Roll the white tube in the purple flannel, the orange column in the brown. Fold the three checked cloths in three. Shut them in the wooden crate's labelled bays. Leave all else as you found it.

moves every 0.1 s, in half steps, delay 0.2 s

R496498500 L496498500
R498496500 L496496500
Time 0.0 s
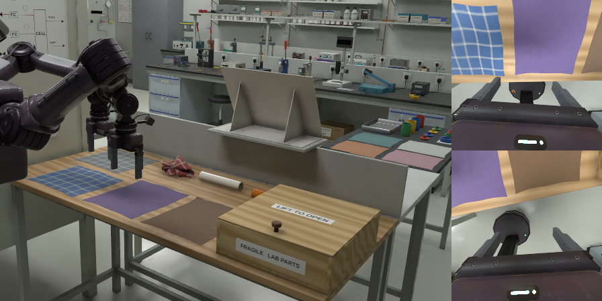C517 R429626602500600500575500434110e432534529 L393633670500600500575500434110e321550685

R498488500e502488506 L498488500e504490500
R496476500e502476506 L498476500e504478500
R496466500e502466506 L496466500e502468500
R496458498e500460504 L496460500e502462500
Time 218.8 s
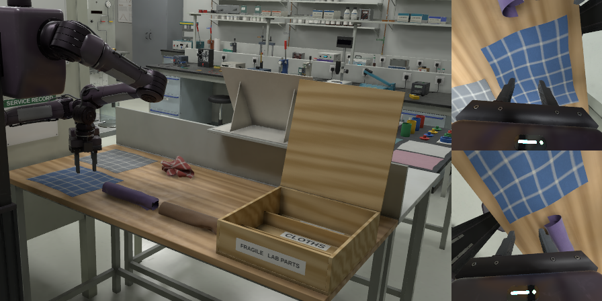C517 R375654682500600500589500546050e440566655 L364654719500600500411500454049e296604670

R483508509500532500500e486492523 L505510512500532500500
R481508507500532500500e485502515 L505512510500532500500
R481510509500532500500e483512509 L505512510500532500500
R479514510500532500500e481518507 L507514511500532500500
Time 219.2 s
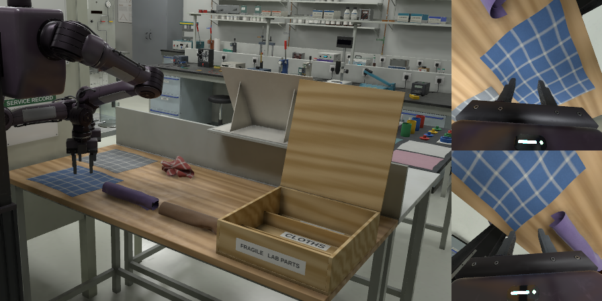C517 R371657685500600500597500522047e437564661 L366657722500600500403500478046e299604673

R475516514502532500500 L509516511500532500500
R473520518502532500500 L511518509500532500500
R472522520500532500500 L512518507500532498500
R475522518500532500500 L512520507500532498500
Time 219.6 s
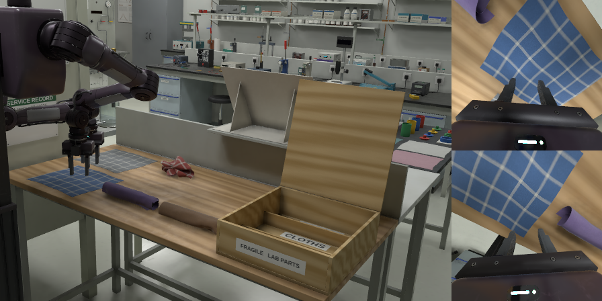C517 R367660687500600500600500497047e432568663 L368660725499600500400499503046e301604679

R475520518500532500497 L514522505500532500497
R472522520500532500500 L514522505500532500497
R474524520500532500500 L514522505500532498497
R475522518502532500500 L514522505500532498500
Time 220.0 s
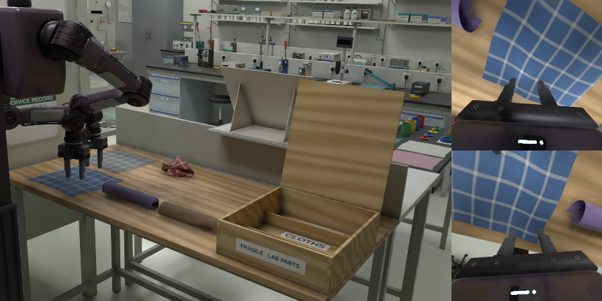C517 R361665692500600500596500473047e426573664 L371665727500600500404500527046e300604688

R475520518502530500500 L514520503500530500500
R477520516500528500500e471510508 L512518503500528500500
R481516515500524500500 L510516503500524500500
R487512509500516500500 L506512502500516500500
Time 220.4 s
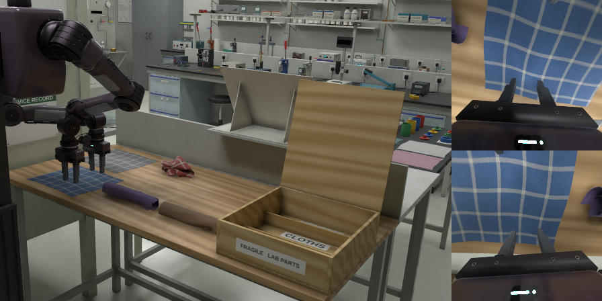C517 R355670697500600500587500450044e419578665 L374670728500600500413500550043e300603699

R492506503502510500500e490514493 L504506498500510498500
Re497510492
hold
R500500498
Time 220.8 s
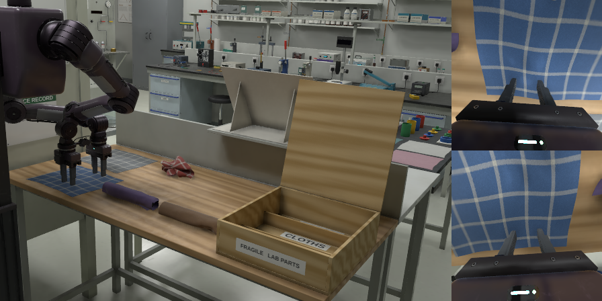C517 R352673700500600500579500439044e414580665 L375673729500600500421500561043e300601704

hold
hold
R500498498 L500498498e506492525
Le506482549
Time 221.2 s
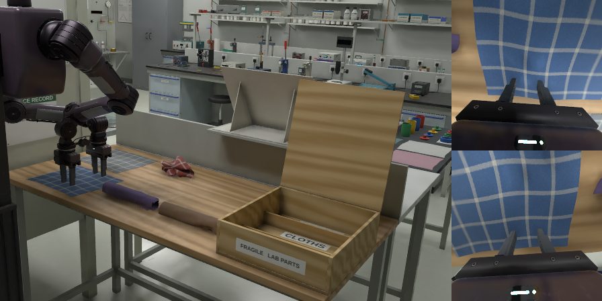C517 R352673699500600500579500438044e414580665 L375673729500600500421500562043e300601704

Le506476557
Le506474557
Le508472557
L500498498e510468557
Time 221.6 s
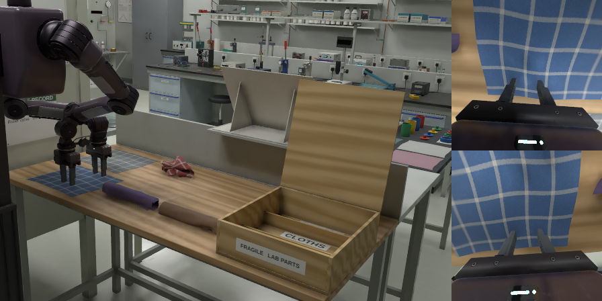C517 R352673700500600500579500438044e414580665 L376673729500600500421500562043e300598712

Le512464555
Le512462551
Le514462549
Le518460548
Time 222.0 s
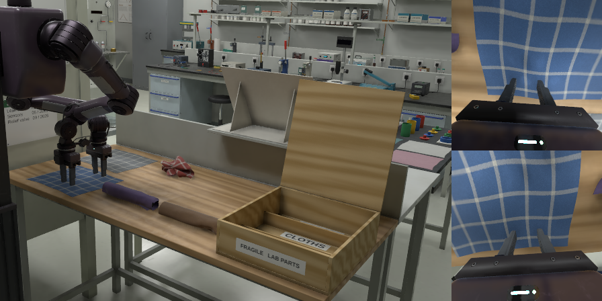C517 R352673700500600500579500438044e414580665 L376673729500600500421500561043e301591724

Le521458544
Le523456540
Le525454536
Le528454532
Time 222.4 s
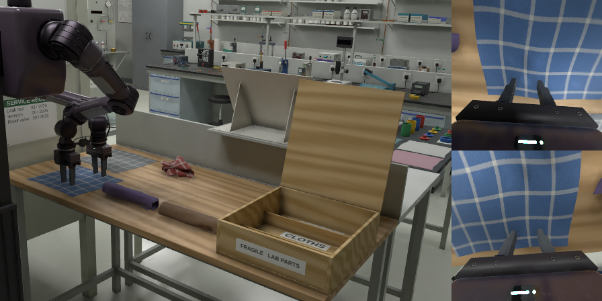C517 R352673700500600500579500439044e414580665 L376673729500600500421500561043e304583735

Le530454530
L500498496e534452527
Le536450523
Le539450517
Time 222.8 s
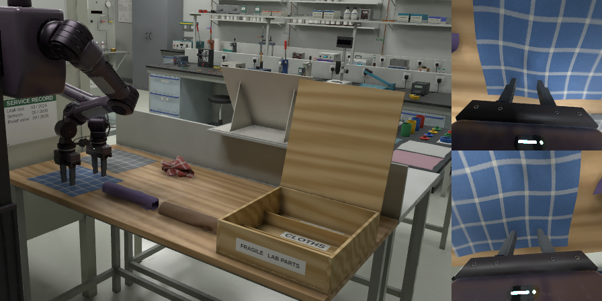C517 R352673699500600500579500439044e414580665 L376673729500600500421500561043e309572742

Le539452513
Le541452509
L498498498
Le512488501
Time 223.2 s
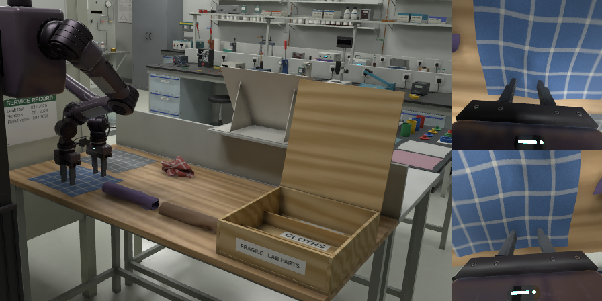C517 R352673700500600500579500438044e414580665 L376673729500600500421500562043e317561747

hold
hold
hold
R500500498 L500500498
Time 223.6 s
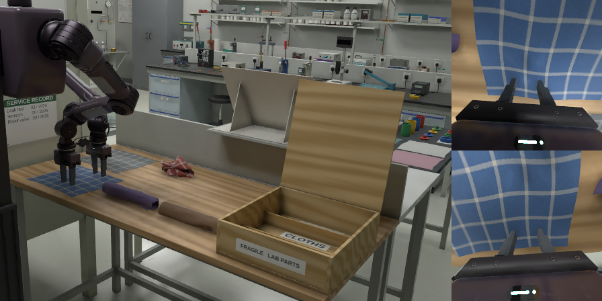C517 R352673699500600500579500439044e414580665 L375673729500600500421500561043e320557747

R500504498e497510492 L500504498
R500508498e495516488 L500508498
R500510498e495514488 L500510498
R500512498e495512490 L500510498
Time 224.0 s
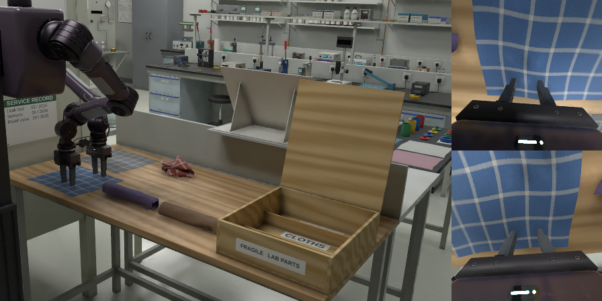C517 R352674700500600500579500438044e414581664 L376674729500600500421500561043e320557747

R500512498e495510490 L498510498
R500508498e495510490 L498508498
R500504498e497510490 L500504498
R500502496 L500502498
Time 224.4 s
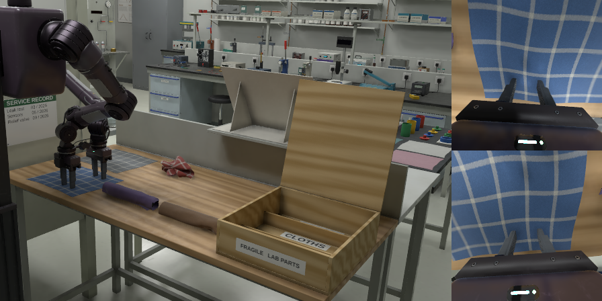C517 R352677700500600500579500439044e413584661 L375677729500600500421500562043e321559746

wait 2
R500502496500500500493 L500502498500500500494
hold
Re497506492
R500502496500500500504
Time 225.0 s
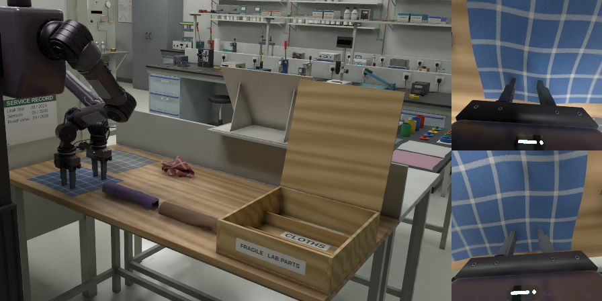C517 R352677700500600500579500438044e412586660 L376677729500600500421500562043e321559746

hold
hold
R500502498500500500496 L498502498500500500495
hold
